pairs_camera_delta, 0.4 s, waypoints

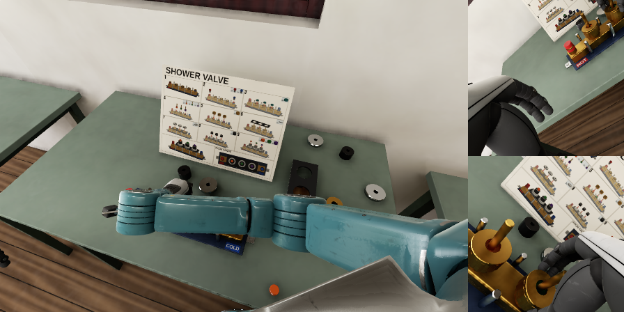R -145 139 601, 1 64 77, 30 -73 61, 50, tips 10 14 124, 24 79 125, 7 80 126. L -466 234 414, 0 64 77, -13 76 -64, 56, tips 15 -11 124, 24 -82 126, 6 -83 125. Base. Head -19 50. Camera 621, 0 -64 -77

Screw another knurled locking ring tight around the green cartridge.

R: position x=+0 y=-1 z=+1 rotation rx=-0.3 ry=-28.7 rz=-34.3 grip=-3 thumb thumb_x=+4 thumb_y=+1 thumb_z=+1 index index_x=+0 index_y=-2 index_z=+0 middle middle_x=-1 middle_y=-1 middle_z=+0 | L: position x=+0 y=+0 z=+0 grip=-1 thumb thumb_x=+1 thumb_y=+1 thumb_z=+0 index index_x=+0 index_y=+0 index_z=+0 middle middle_x=+0 middle_y=+0 middle_z=+0 | base forward=+0 left=+0 turn_left=+0.0
